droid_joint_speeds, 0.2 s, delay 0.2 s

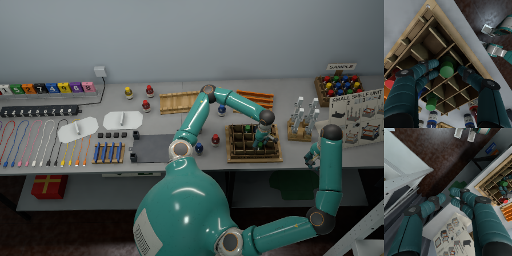R joints 151 57 -86 74 119 -109 -53, 529 -139 311, -1 -1 -100, -27 96 -1, 8, tips 0 -13 145, 12 11 146, -12 12 146. L joints 120 67 -77 106 -79 91 -98, 501 163 84, -1 2 -100, -96 -28 0, 36, tips 0 27 146, 12 -25 146, -12 -26 147. Torso joints 347. Base. Camera -169 -494 1551, 24 52 -82, 88 -48 -5

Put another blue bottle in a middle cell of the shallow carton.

[0.00, 0.00, 0.00, 0.00, 0.00, 0.00, 0.00, 0.94, 0.000, 0.000, 0.000, 0.000, 0.000, 0.000, 0.000, 0.000, 0.000, 0.10, 0.15, 0.10, 0.08, 0.14, 0.15, -0.02, 0.71, 0.000, 0.000, 0.000, 0.000, 0.000, 0.000, 0.000, 0.000, 0.000, 0.000, 0.000, 0.000, 0.00]
